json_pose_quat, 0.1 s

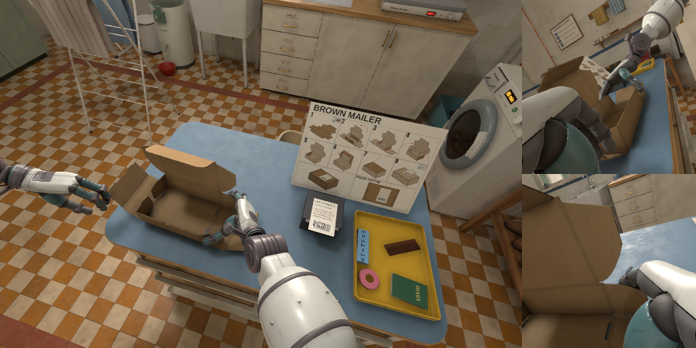R 759 -99 40, -2 76 -65, 100 -4 -8, 119, tips 22 -29 143, 30 144 143, 5 142 147. L 657 249 86, 6 -41 -91, -41 82 -39, 36, tips 21 -30 153, 29 -86 154, 6 -86 154. Base. Camera 443 -297 730, 60 14 -79, 28 -96 5
{"right": {"position": [0.759, -0.099, 0.040], "rotation": [0.313, -0.668, -0.616, -0.276], "gripper": 0.119, "thumb": [0.022, -0.029, 0.143], "index": [0.030, 0.144, 0.143], "middle": [0.005, 0.142, 0.147]}, "left": {"position": [0.657, 0.249, 0.086], "rotation": [0.016, 0.210, -0.955, 0.210], "gripper": 0.036, "thumb": [0.021, -0.030, 0.153], "index": [0.029, -0.086, 0.154], "middle": [0.006, -0.086, 0.154]}, "base": [0.000, 0.000, 0.000]}

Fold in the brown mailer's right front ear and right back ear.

{"right": {"position": [0.759, -0.099, 0.039], "rotation": [0.314, -0.668, -0.616, -0.276], "index": [0.030, 0.143, 0.144], "middle": [0.005, 0.145, 0.145]}, "left": {"position": [0.696, 0.253, 0.073], "rotation": [0.021, 0.118, -0.958, 0.259]}}
